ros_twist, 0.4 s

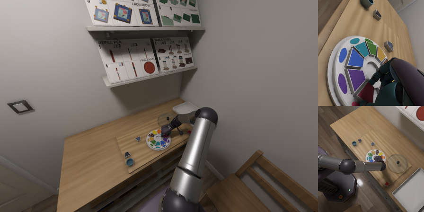R 520 -257 47, 20 -6 -98, 27 96 0, 21, tips 15 21 124, 15 69 125, 7 45 63, -10 43 56, -22 41 51. Base. Camera 17 106 830, 69 -41 -59, -51 -86 0

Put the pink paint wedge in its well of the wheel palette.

twist: {linear: {x: -0.001, y: -0.002, z: 0.003}, angular: {x: 0.00, y: 0.00, z: 0.00}}
gripper: {position: 0.022}
thumb: {thumb_x: -0.001, thumb_y: -0.051, thumb_z: 0.010}
index: {index_x: -0.006, index_y: 0.049, index_z: 0.012}
middle: {middle_x: 0.000, middle_y: 0.000, middle_z: 0.000}
ring: {ring_x: 0.000, ring_y: 0.000, ring_z: 0.000}
little: {little_x: 0.000, little_y: 0.000, little_z: 0.000}
cmd_vel: {linear: {x: 0.000, y: 0.000}, angular: {z: 0.000}}
